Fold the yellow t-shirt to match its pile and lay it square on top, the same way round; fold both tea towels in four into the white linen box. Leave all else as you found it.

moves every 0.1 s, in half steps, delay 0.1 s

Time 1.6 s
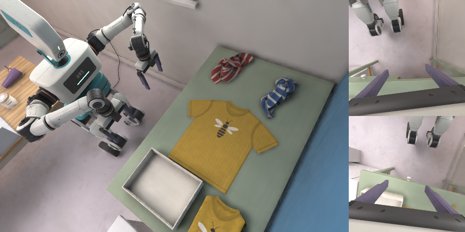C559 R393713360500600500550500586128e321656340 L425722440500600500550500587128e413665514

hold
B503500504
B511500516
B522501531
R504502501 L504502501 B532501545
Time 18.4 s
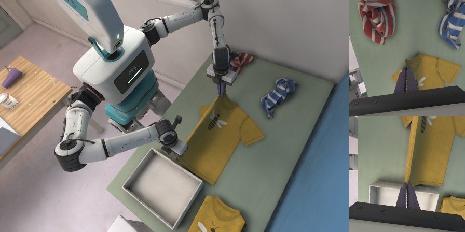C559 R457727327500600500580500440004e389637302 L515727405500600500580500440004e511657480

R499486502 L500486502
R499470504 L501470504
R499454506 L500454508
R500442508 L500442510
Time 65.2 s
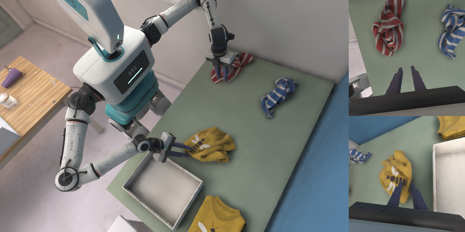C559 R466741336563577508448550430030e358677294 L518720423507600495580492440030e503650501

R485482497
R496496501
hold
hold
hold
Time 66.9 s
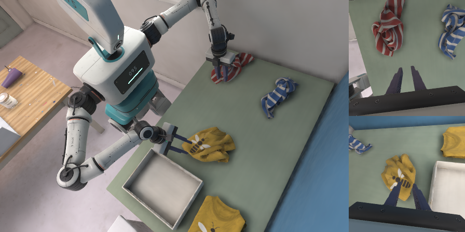C559 R470727336549587499456524414039e378665294 L518720423507600495580492440030e503650501

R532484507481480515500
R532492507484476512503
R537496510488474509500
R542496511490472509500
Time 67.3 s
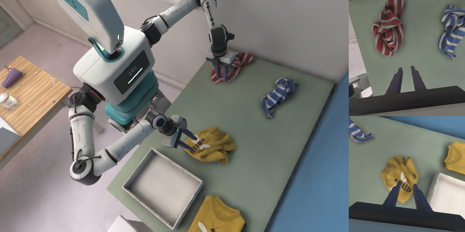C559 R477724338540592495469508405042e391661298 L518720423507600495580492440030e503650501

R544498510492470508500
R548498511492470508503
R553498514492472508500
R555498515492472508500
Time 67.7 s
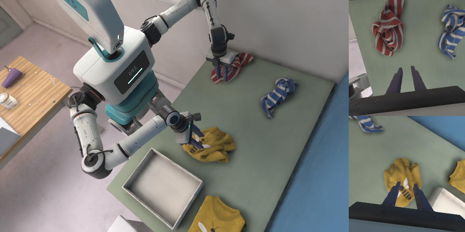C559 R487724341534594497491500400045e403660303 L518719423507600495580492440030e503650501

R559498515492470508500
R561498516491470506504
R564498517491470506500
R564498517492472508500
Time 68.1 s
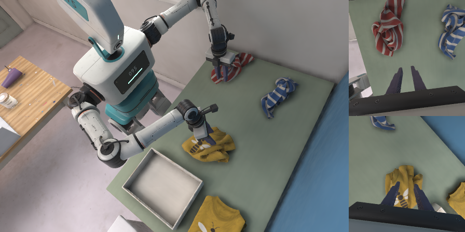C559 R501723344528596498514494401049e417659314 L518720423507600495580492440030e503650501

R553498514493478506500
R540500511495484503500
R521500503496490501500
R506500501
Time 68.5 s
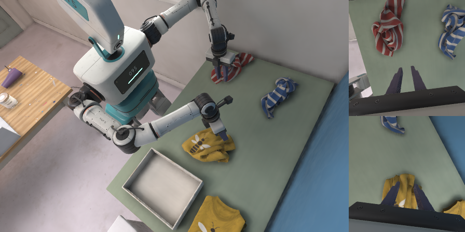C559 R511723347523597498530490405049e425659323 L518720423507600495580492440030e503650501

hold
hold
R509510494501504498500
R516520488504506499496
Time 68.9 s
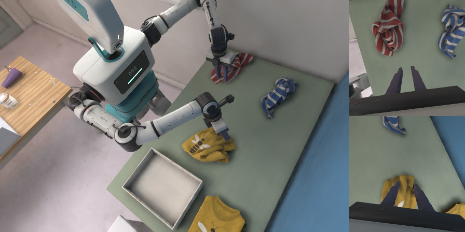C559 R512723347524597497530490405049e425660323 L518720423507600495580492440030e503650501

R522534482504506499500
R526544479506508499492
R524548482506510499500
R523548484506510499497
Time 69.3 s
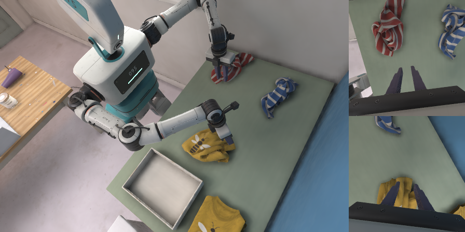C559 R517732343524597500525494403041e428665326 L518720423507600495580492440030e503650501

R518550488506510499500
R514550490506510499497
R508550492505508497500
R505550497503508497500
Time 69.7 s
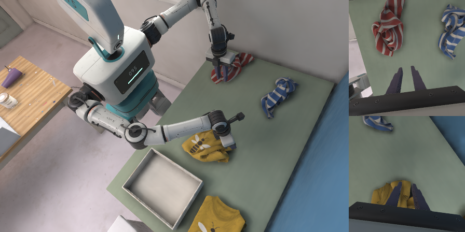C559 R520743341525597503517499402036e429672329 L518720423507600495580492440030e503650501

R501542498
R500530500
R500514500
R500504500
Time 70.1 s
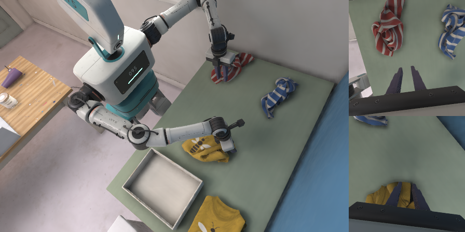C559 R521751340526597503514499401036e429675330 L518719423507600495580492440030e503650501

hold
hold
R500504500500500500494
hold
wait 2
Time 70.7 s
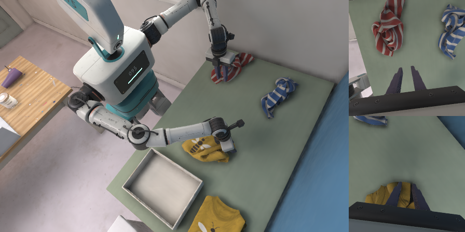C559 R521751341526597504514500401030e429676330 L518720423507600495580492440030e503650501

hold
hold
R500504500500500500494
hold
R500504498
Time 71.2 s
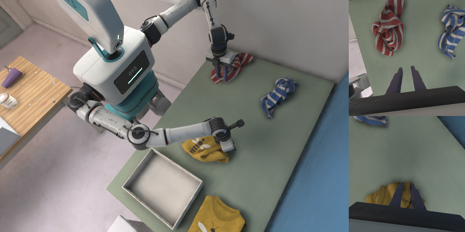C559 R521751341526596504514500401024e429676330 L518719423507600495580492440030e503650501

hold
R500504498500500502494
hold
hold
hold
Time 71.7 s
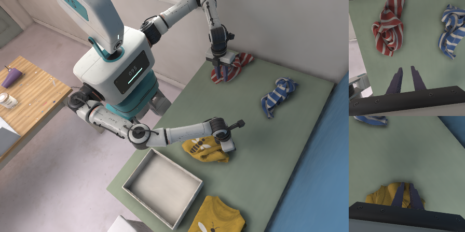C559 R521751341525597504515500401018e429676330 L518719423507600495580491440030e503650501

R500504498498500500494
hold
R500504500500500500500
hold
R500504498500500500495
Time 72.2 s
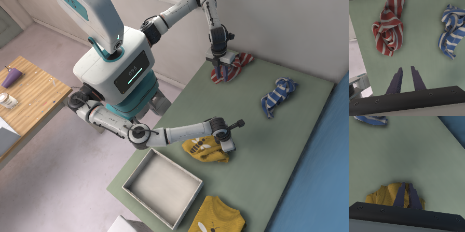C559 R521751341526597504515500401013e429676330 L518719423507600495580491440030e503650501

hold
hold
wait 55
R499494496500502500500 L495504487500506502500
R500482490500504498500 L487508472503514503504
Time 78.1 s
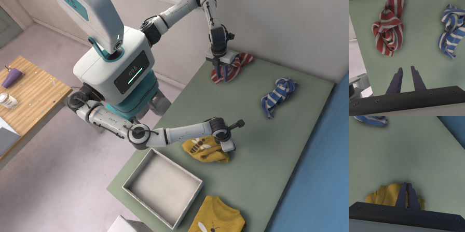C559 R521750340526597504515500401006e429675330 L518720423507600495580492440030e503650500

R502468483499506496495 L479510456505522503500e518482448
R504458481497508495500 L476514442505526505506e521480433
R503460479497508495500 L474516436505528505500
R502470475499508496500 L475518438505528505500
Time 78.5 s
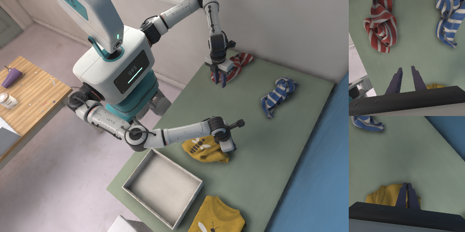C559 R521743337529596501509498400003e427671326 L514722412502600498568497427036e508647486

R502478475499508496500 L477518438503526503500
R500486475498508499500 L479520437500522502500
R498490476498506499500 L481520437500520500500
R498492474498506499500 L483522436500518500500e503504436
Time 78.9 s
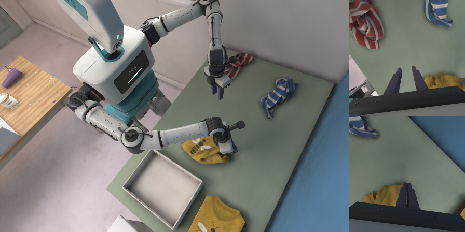C559 R522739331531595498504497400003e426669324 L509727398500600501553501415036e510647470

R497494472498506499500 L483522436498518500500e499504436
R497496472498506499500 L485524436498518500500e497508437
R497496472497506497500 L487526437498518500500
R497496472497506497500 L489524437498516499500
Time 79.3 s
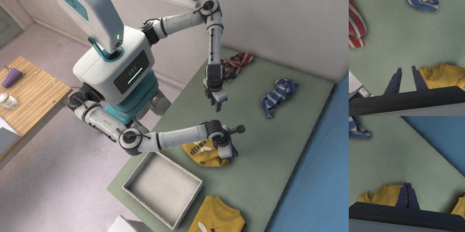C559 R521737325532594495499495400003e424668321 L505732384499600501540501408036e510649455

R498498476 L492520449500514498500
R498498484500502500500 L493514465500510500500
R498500492500502500500 L498508482
hold
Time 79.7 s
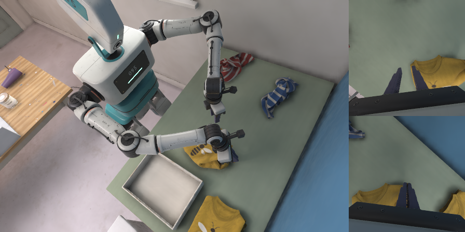C559 R520737320533594493497494400003e423668320 L503736374499600501532501405036e509652447

L500500500
hold
L500502498
L496518484
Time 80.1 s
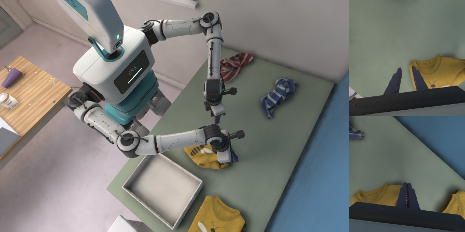C559 R520737320533594493496494400003e423668320 L503736374500600500532501405036e509652447

L491536473
L493546473
L495548481e493524473
L498550490e496522483
